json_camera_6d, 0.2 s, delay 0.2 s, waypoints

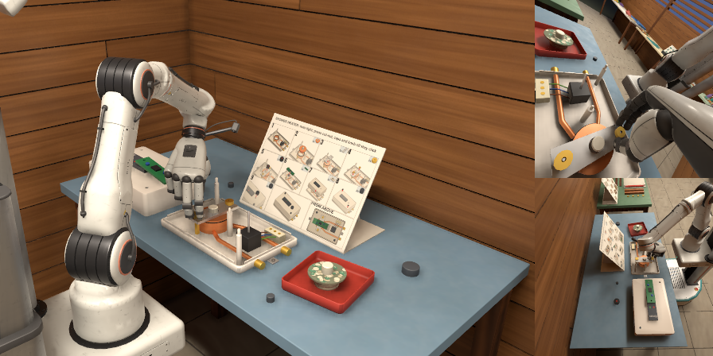R -195 86 1533, -2 92 40, -9 40 -91, 25, tips 19 42 176, 33 87 178, 9 89 178, -14 59 82, -31 59 74. Base. Camera 787, 2 -91 -41
{"arm": {"position": [-0.195, 0.086, 1.533], "rotation": [0.996, 0.057, -0.073, -0.090, 0.399, -0.912], "gripper": 0.025, "thumb": [0.019, 0.042, 0.176], "index": [0.033, 0.087, 0.178], "middle": [0.009, 0.089, 0.178], "ring": [-0.014, 0.059, 0.082], "little": [-0.031, 0.059, 0.074]}, "base": [0.000, 0.000, 0.000]}

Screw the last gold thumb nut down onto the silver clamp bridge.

{"arm": {"position": [-0.195, 0.085, 1.534], "rotation": [0.692, -0.282, 0.664, 0.722, 0.290, -0.629], "gripper": 0.032, "thumb": [0.021, 0.041, 0.176], "index": [0.034, 0.094, 0.178], "middle": [0.009, 0.093, 0.178], "ring": [-0.014, 0.055, 0.091], "little": [-0.030, 0.056, 0.081]}, "base": [0.000, 0.000, 0.000]}
